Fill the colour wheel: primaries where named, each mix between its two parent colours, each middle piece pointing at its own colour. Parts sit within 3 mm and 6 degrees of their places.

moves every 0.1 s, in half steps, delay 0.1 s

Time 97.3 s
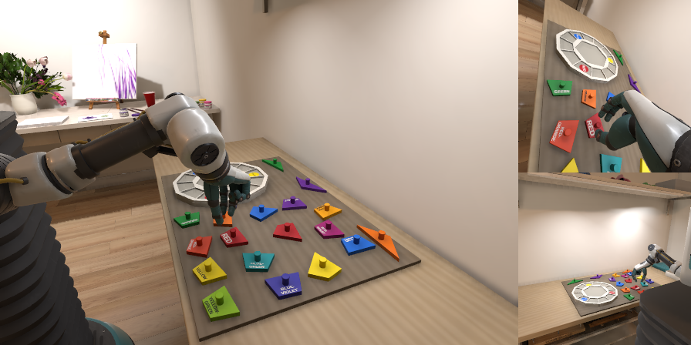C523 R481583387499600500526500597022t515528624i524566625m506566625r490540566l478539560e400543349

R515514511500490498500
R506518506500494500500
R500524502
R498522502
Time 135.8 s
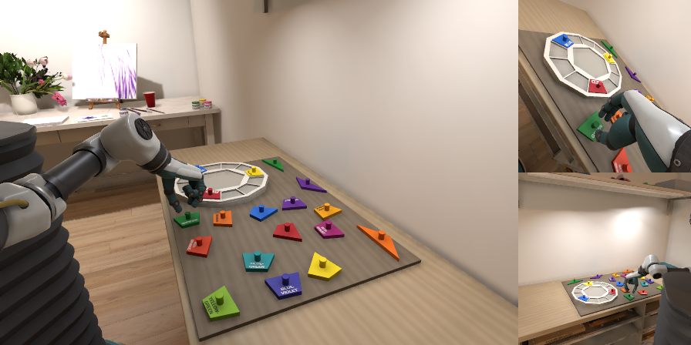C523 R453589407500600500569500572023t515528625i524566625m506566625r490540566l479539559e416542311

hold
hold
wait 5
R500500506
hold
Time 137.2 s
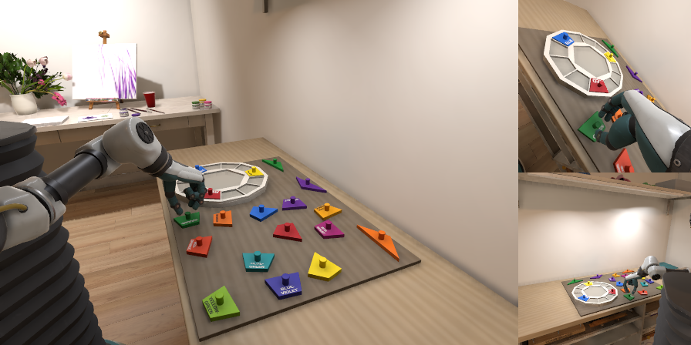C523 R453589408500600500569500572023t515528625i524566625m506566625r490540566l479539559e415544312

R498520507
R497524505
R498520504t500506500i500495500m500496500
R499514501
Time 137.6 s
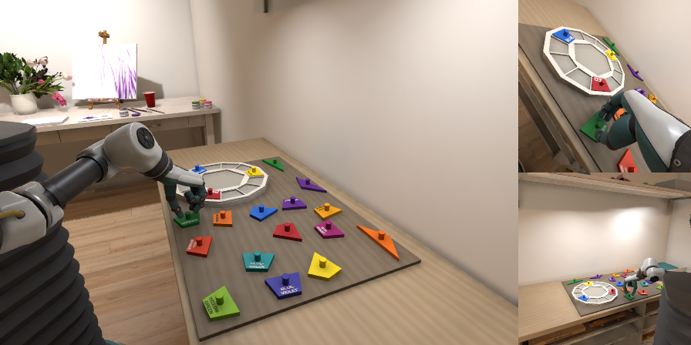C523 R453593408500600500570500572023t515528625i524566625m506566625r490540566l479539559e410547315

Rt500506500i500495500m500496500
R499502501t500505500i500495500m500496500
Rt500505500i500495500m500496500
Rt500505500i500495500m500496500
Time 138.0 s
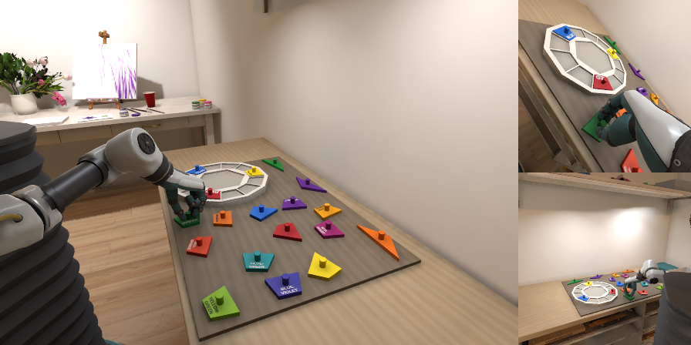C523 R453595408501600500570500572010t515535625i524559626m506560625r490540566l479539559e409547315

R500498503t500506499i500494499m500495500
R500488503t500501499i500499499m500498500
R500474503t501504498i499499499m500500499r500500499
R501456513500502500500t501504499l500500499
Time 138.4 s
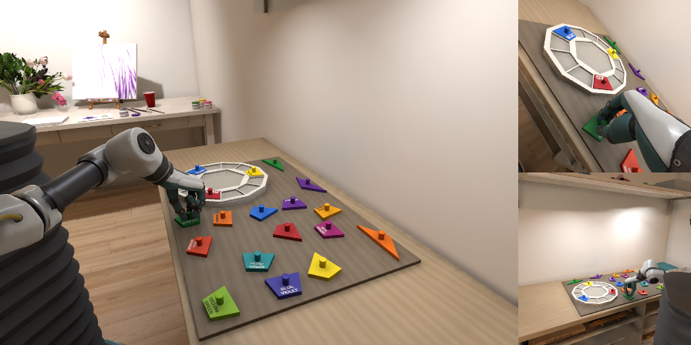C523 R453594408500600500570500572005t515536625i524556625m506557626r490540566l479539559e411546315

R505444530500506500500r500501498l500500498
R514446570503514500500m500499500
R523458608504522499500
R528478638506530498500
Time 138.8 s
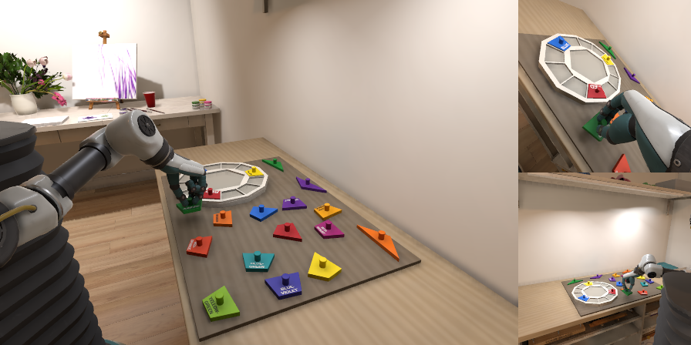C523 R455585416500600501574499567005t515537625i524557625m506559625r490541564l479539558e409554329

R530488652506532498500
R530496655506532498500
R533498655507532499500
R533498652509532498500
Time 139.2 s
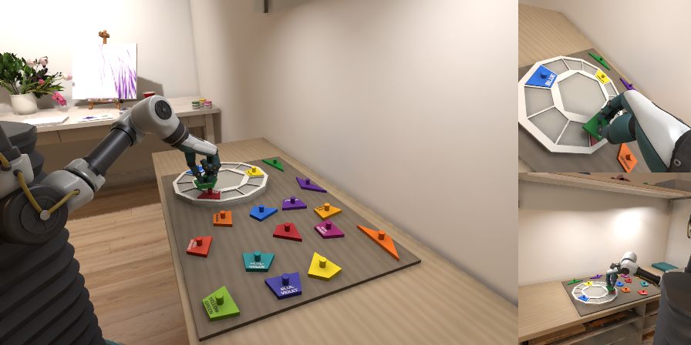C523 R461583444502600505586496551005t515537625i524557625m506558625r490541564l479539558e401560367

R533498652509532498500
R532498648509532498500
R530498639507530499500
R526498613507526499500
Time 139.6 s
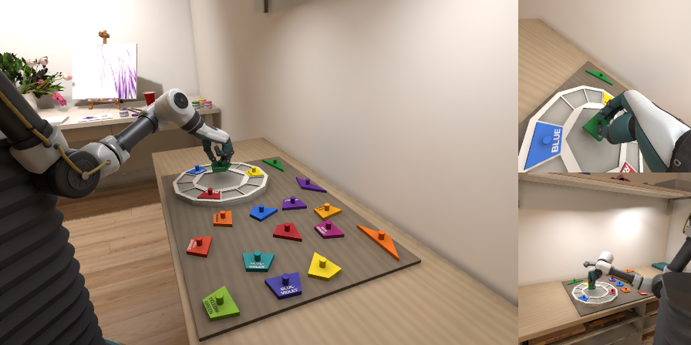C523 R468583473503600509595494532005t515537625i524557625m506558625r490541564l479539558e403551396

R519498585506520498500
R513506550504512499500t499503499i500498500r500500499
R507512526503506500500
R504516507
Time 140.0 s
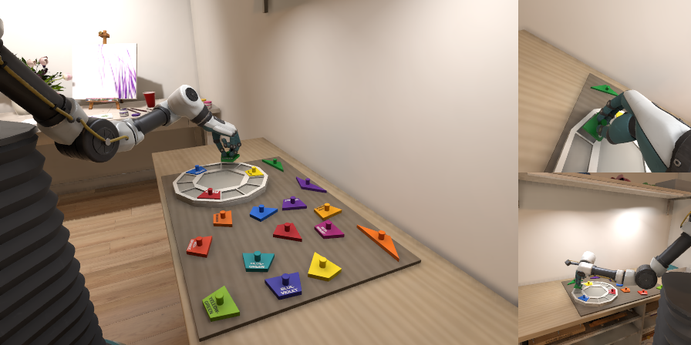C523 R471584488504599511598493521005t515538625i524557626m506559625r490541563l479539557e406543407

R500516500501502499500
R499512499
R496510498
hold
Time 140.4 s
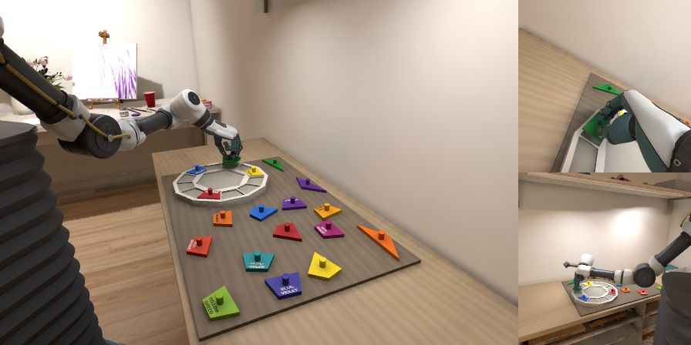C523 R472587489505599511598493519005t514537625i524556626m506559625r490541563l479539557e406543407

R499500499
R499498499
hold
hold
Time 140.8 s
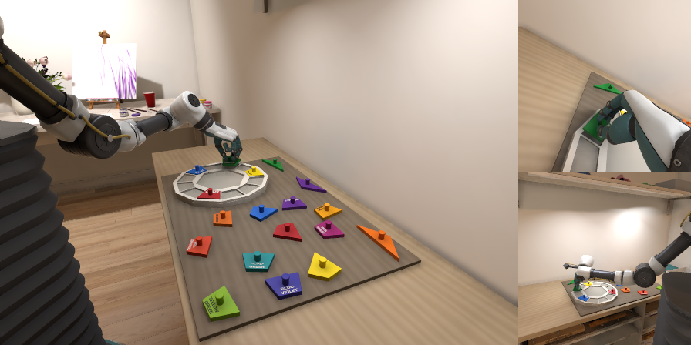C523 R472588489505599512598493520005t514537625i524556626m506559625r490541563l479539557e406543407

Rt501502499
hold
hold
hold
hold
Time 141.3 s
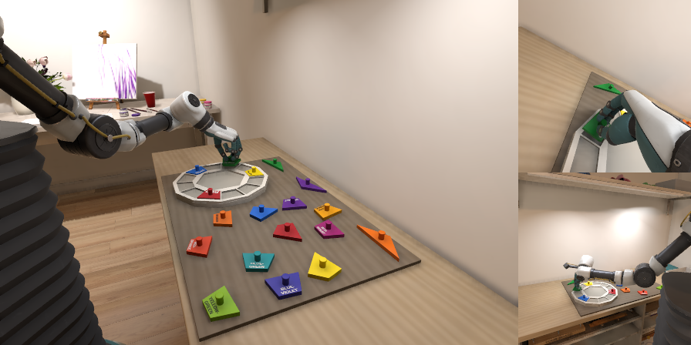C523 R472588489505599512598493520005t515537624i524556626m506558625r490541563l479539557e406543407

R497494497
hold
hold
R497496497
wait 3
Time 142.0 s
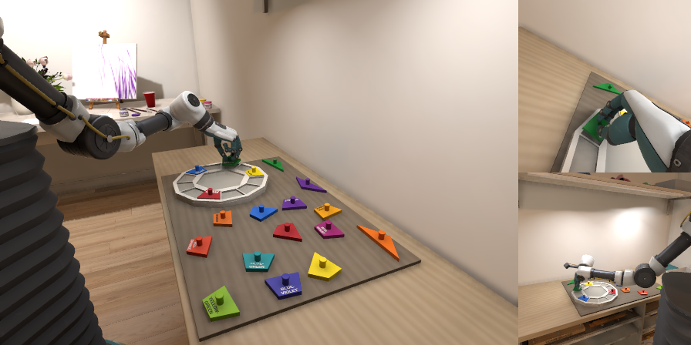C523 R472588488505599512598493520005t515537624i524556626m506558625r490541563l479539557e406544407

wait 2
R496502498500498500500
R495506497501496501500
R495508497
R496506496
R496504493500498500500
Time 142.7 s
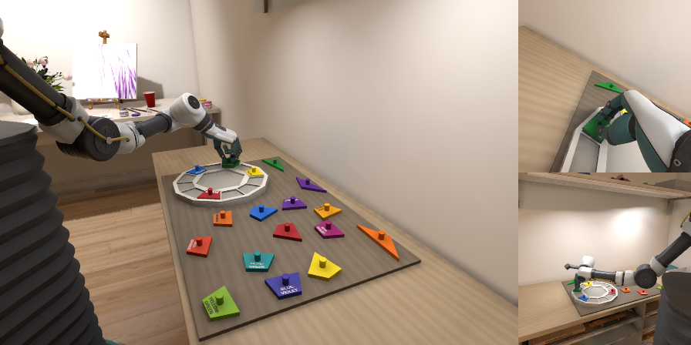C523 R471589488504599512598494521005t515537624i524556626m506558625r490541563l479539557e406544406

R496502490497498500500
R497502497489500502500
R498504504479500503500
R500504506479500503500
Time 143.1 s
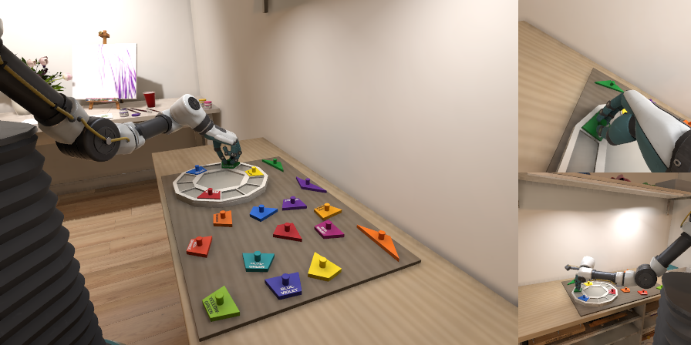C523 R471591487503600506597496522005t515537624i524556626m506558625r490541563l479539557e406543408

hold
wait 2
R499496499t500501500
R497494500t499500500i500499500m500499500
Rt500498500i500502500m500502500
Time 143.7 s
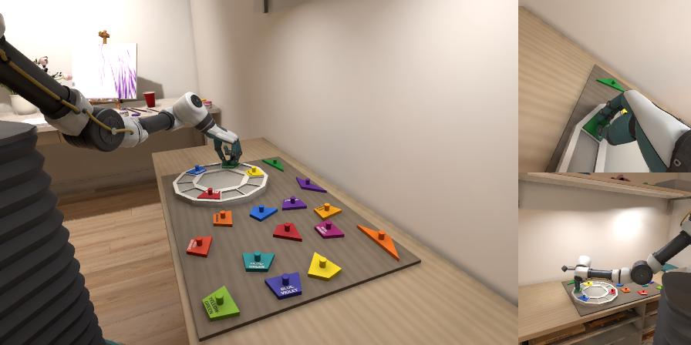C523 R471591487502600500597498522006t515537625i524556626m506558625r490541563l479539557e407540411

R496492498t500496500i500505500m500505500
R497486497t500492500i500511500m500509500r500500501l500500501
R497480497i500509500m500506500r500500502
R497474500i500505500l500500502
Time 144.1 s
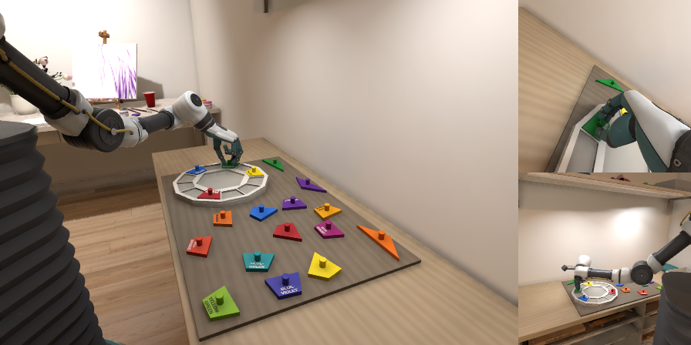C523 R471589487502600501597498522021t515530625i524565626m506566625r490541564l479539558e407541410

R499468499i500500499r500500502
R505466490500504500500
R516470475500510500500
R537480443500520500500
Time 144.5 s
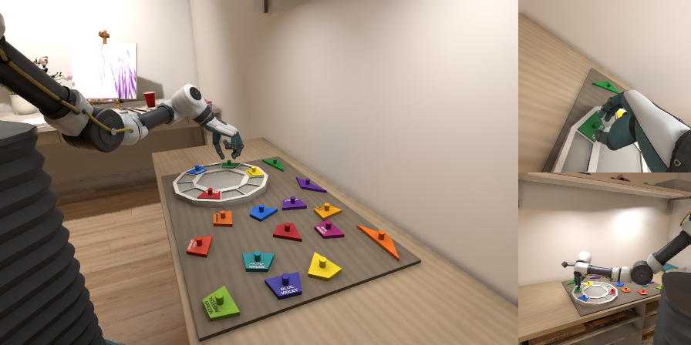C523 R472584486502600501598498520022t515528625i524565625m506566625r490541566l478539559e407541410

R561490412500530500500
R576496387501540501500
R584496378501544501500
R586496373500546500500
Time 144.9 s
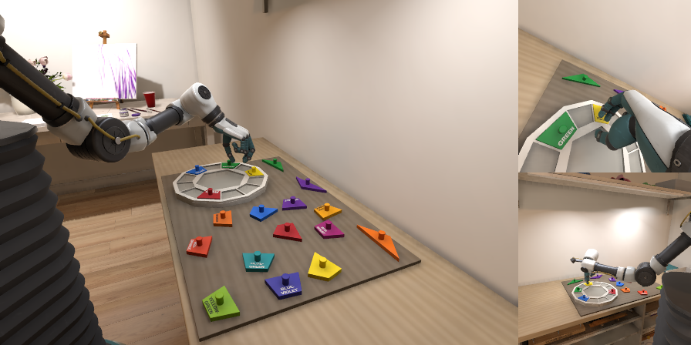C523 R485584467501600501600499497022t515528625i524565625m506566625r490541566l478539559e415546400

R586496373499546501500
R587496372499546501500
R588494374499546501500
R586496373499544501500
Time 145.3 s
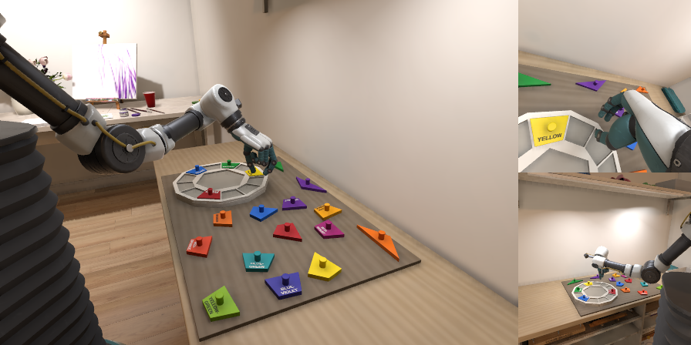C523 R502584443501600501595500468022t515528625i524565625m506566625r490541566l478539559e428546388

R587496372500546500500
R586496373500546500500
R586494373499546499500
R587494372497546500500
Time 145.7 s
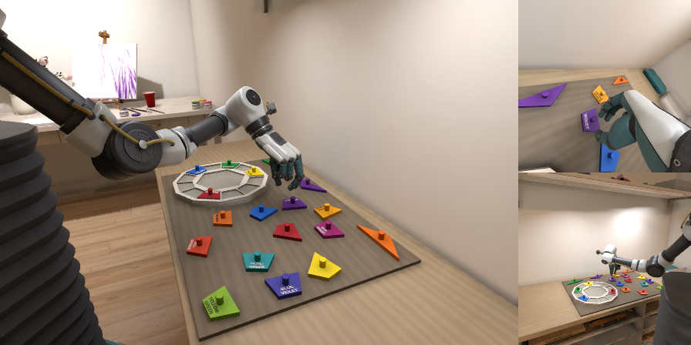C523 R519583419501600501581500441022t515528625i524565625m506566625r490541566l479539559e441542376

R583496376499544501500
R575494391500538500500
R562496407500532500500
R539502439500522500500
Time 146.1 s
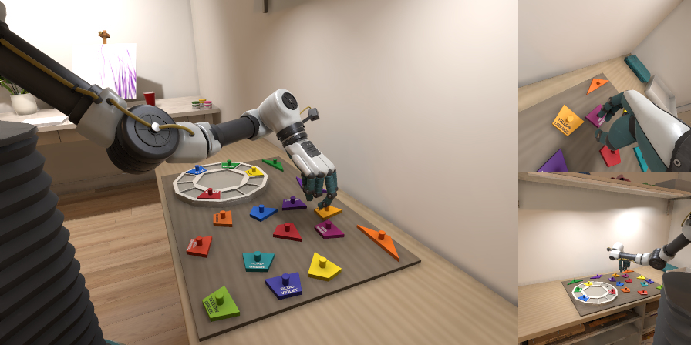C523 R534583398500600500563500423023t515528625i524565625m506566625r490541566l478539559e451534370

R519510464500512500500
R504520486499504499500
R499524496
R496520501
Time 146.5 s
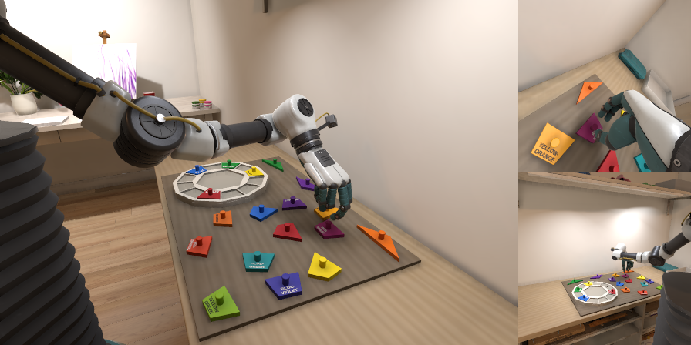C523 R536587394500600500559500419023t515528625i524565625m506566625r490541566l478539559e452533371

R497510500
hold
hold
R497496500
hold
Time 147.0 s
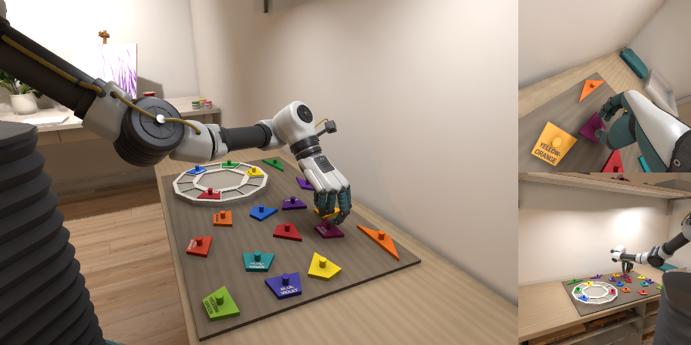C523 R537589394500600500559500419023t515528625i524565625m506566625r490541566l478539559e451533372

hold
R496508498
R494518500500502500500
R494524500
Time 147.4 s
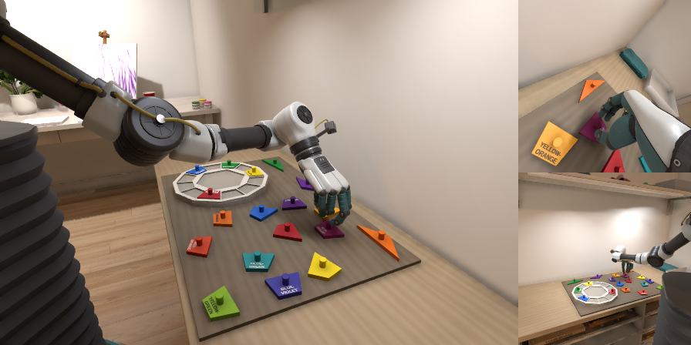C523 R536591394500600500559500419023t515528625i524565625m506566625r490541566l478539559e451533373

R494520500t500506500i500496501m500495500
R497510497500500500500
R497504497t500506500i500495500m500495500
Rt500505500i499493500m500495500
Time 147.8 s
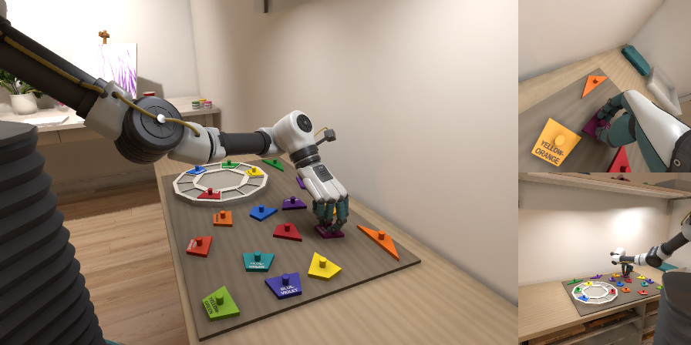C523 R536594394500600500558500419013t515534625i524562626m506561625r490541566l478539559e450533376

Rt500505500i500493500m500495500
Rt500505500i500494500m500495500
R496496498t500500499i500493500m500495500
R496486498t500504499i499497499m500499499
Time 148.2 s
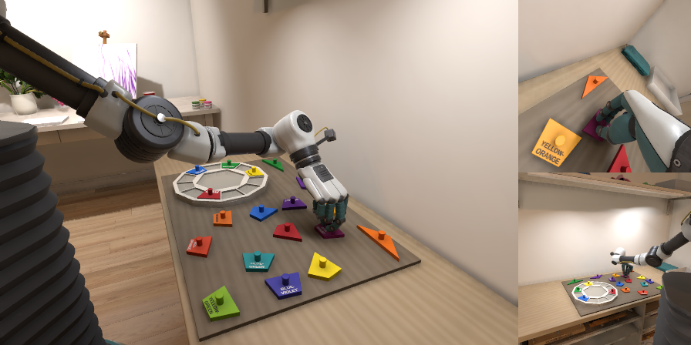C523 R536594394500600500558500419005t515536625i524555626m506557626r490541566l478539559e450533376

R496472498500498500500r500500499l500500499
R491452502500490500500t501505499r500500498
R483442507500480500500l501500498
R465448515500460500500
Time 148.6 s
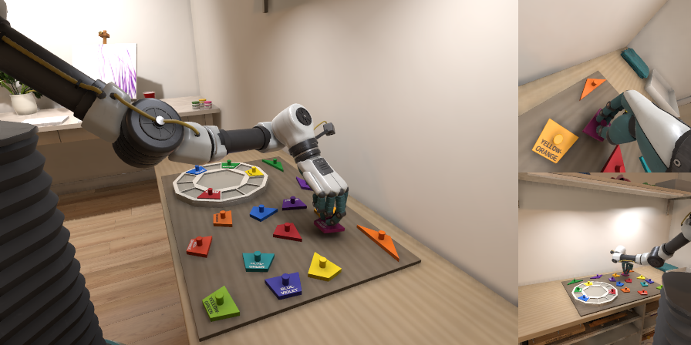C523 R535588395500600500563500422005t515537625i524555626m506557625r490541564l479539558e451535369

R450462522500442503500
R440474526500430503500
R428482537500412503500
R414490544501394504500
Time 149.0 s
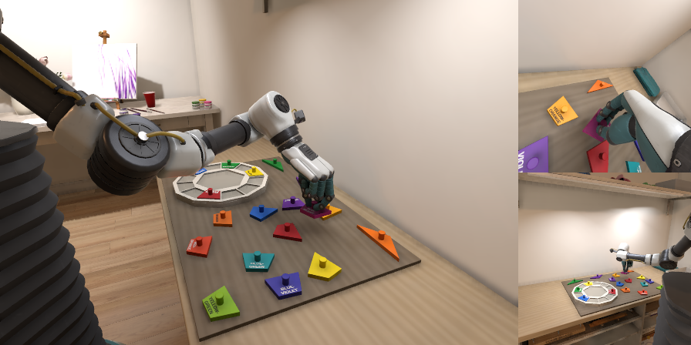C523 R525583400499600499589500455005t515537625i524556626m506557625r490541564l479539558e449537350

R401496551501380507500
R399496552501376507500
R398496553502376509500
R400496553504378507500
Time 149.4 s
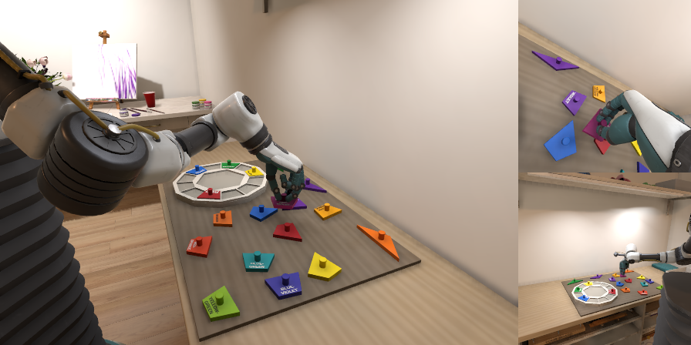C523 R507582409497600496595504531005t515537625i524556626m506557625r490541564l479539557e451527329

R405496552505382509500
R411496550505388509500
R419496548505396509500
R427496544507404507500
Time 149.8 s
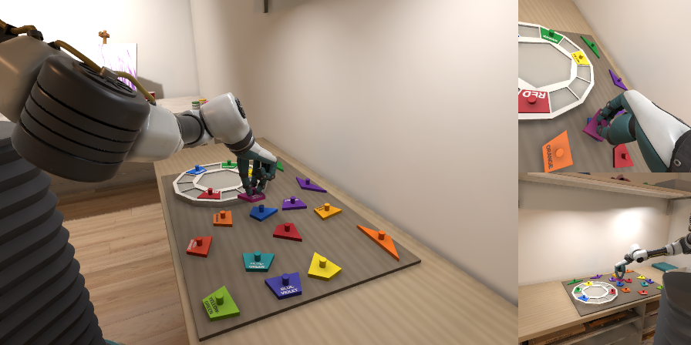C523 R489583417494600495550508586005t515537625i524556626m506557625r490541564l479539557e457515323

R431496543507410507500
R432496541507414507500
R429496541505412509500
R424494544505404509500
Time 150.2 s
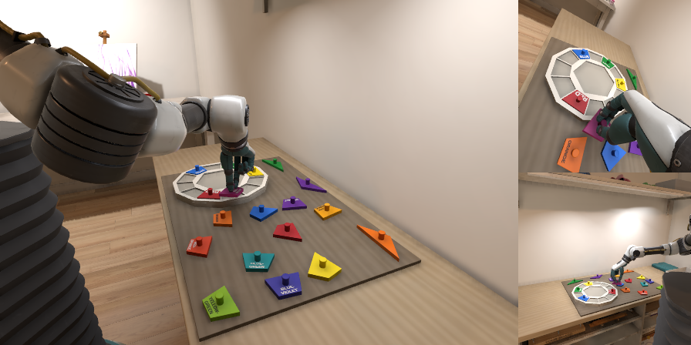C523 R476583424493600494494506600005t515537625i524556626m506557625r490541564l479539557e455522329

R416494547508396509500
R411496550509390510500
R409496551509388510500
R419496545506400510500
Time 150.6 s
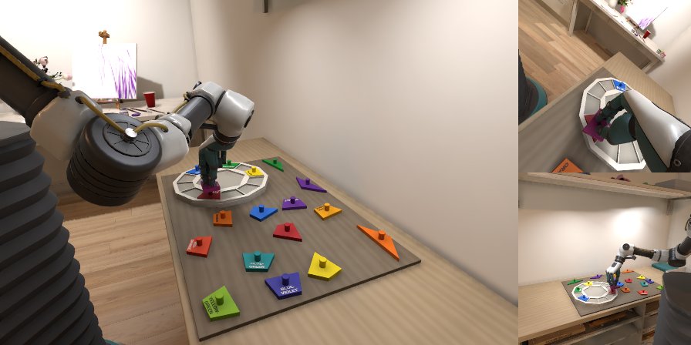C523 R460583433491599493432499574005t515537625i524556626m506557625r490541564l479539557e447538350

R435494536505420509500
R458502522502448506500
R477510510503470503500
R489516502
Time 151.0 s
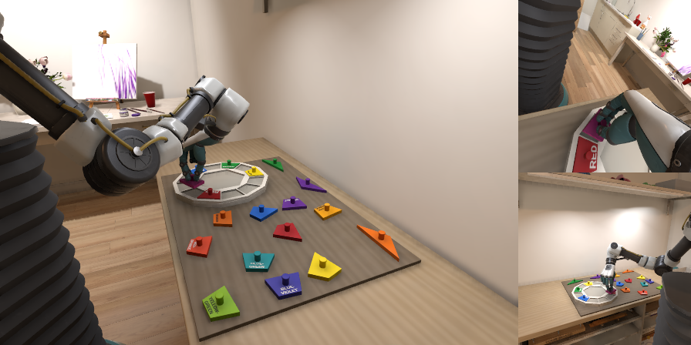C523 R451583438490599492409494541005t515537625i524556626m506557625r490541564l479539557e440545368

R496516498
R497514500
R499510499
R499506501
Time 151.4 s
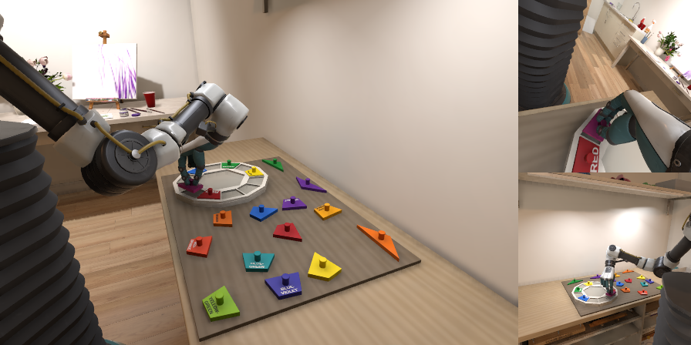C523 R451587438490599492408493540005t515537625i524556626m506557625r490541564l479539557e438546369

hold
hold
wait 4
R496504498496500498500
R497510500493502498500
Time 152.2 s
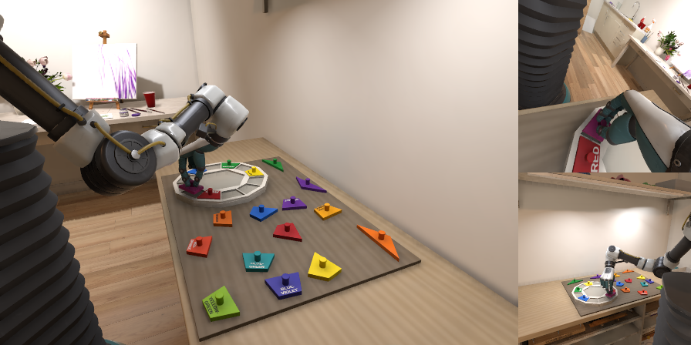C523 R451587438490599492408494540005t515537625i524556626m506557625r490541564l479539557e438546369

R497510500
R499508501
R501502504
R502502506503500497500
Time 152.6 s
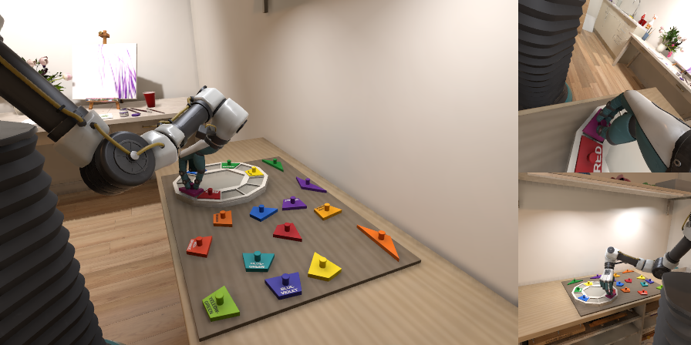C523 R451590438490599489409495541005t515537625i524556626m506557625r490541564l479539557e436546371

R501502501510500491500
R495506494516500485500
R495504494515500487500
R496500496
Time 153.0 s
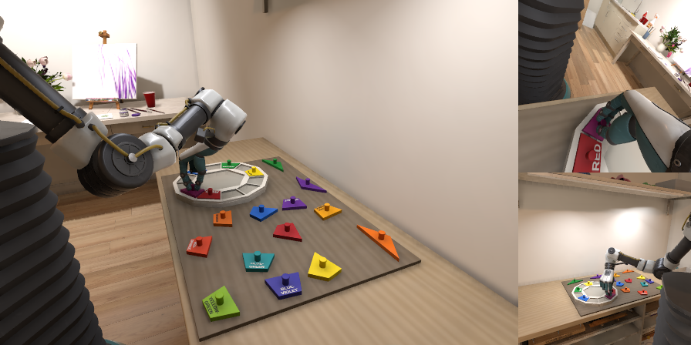C523 R451591439496600496409498541005t515537625i524556626m506557625r490541564l479539557e436548366

hold
hold
Rt500502499i500498499r500500499
R497494500t500501500i500499500m500499500r500500499
